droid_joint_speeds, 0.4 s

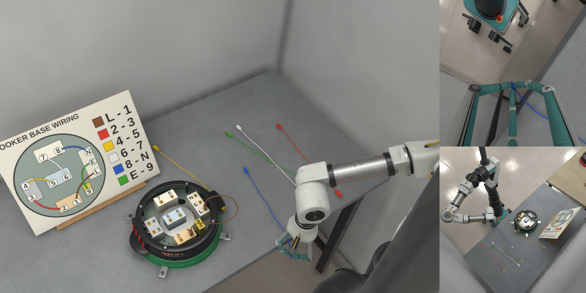R joints 87 75 -114 130 -113 68 -121, 307 -271 -26, 4 0 -100, 100 2 4, 8, tips 0 -10 199, 9 5 200, -9 5 199. Torso joints 361. Base. Camera -43 218 1127, 54 -34 -77, -52 -85 1

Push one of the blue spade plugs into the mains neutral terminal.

[0.00, 0.00, 0.01, 0.00, 0.00, -0.01, 0.00, 0.95, 0.000, 0.000, 0.000, 0.000, 0.000, 0.000, 0.000, 0.000, 0.000, 0.000, 0.000, 0.000, 0.000]
